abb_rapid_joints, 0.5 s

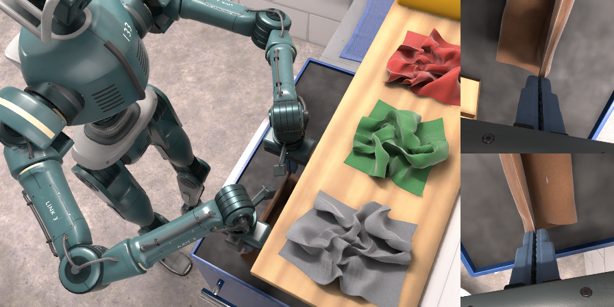R joints 72 33 -70 90 72 -98 -38, 515 -160 459, 5 -1 -100, 100 0 5, 2. L joints 73 18 -71 82 69 -99 -31, 517 59 461, 6 0 -100, -100 0 -6, 2. Torso joints 499. Base. Camera 736 -403 1417, -34 39 -86, 86 49 -12
T_ROB_R: MoveAbsJ [71.9,33.1,-70.4,89.6,71.9,-97.7,-37.6], vmax, fine, tool0;
T_ROB_R: g_MoveTo 2.0;
T_ROB_L: MoveAbsJ [72.9,17.6,-71.2,81.9,68.7,-99.1,-30.7], vmax, fine, tool0;
T_ROB_L: g_MoveTo 1.8;
Set_torso [499.4];
Set_base [0.0,0.0,0.0];

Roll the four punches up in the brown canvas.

T_ROB_R: MoveAbsJ [71.6,31.6,-71.1,85.3,68.1,-93.7,-40.4], vmax, fine, tool0;
T_ROB_R: g_MoveTo 2.6;
T_ROB_L: MoveAbsJ [72.8,16.4,-72.2,77.4,65.1,-95.0,-33.8], vmax, fine, tool0;
T_ROB_L: g_MoveTo 1.2;
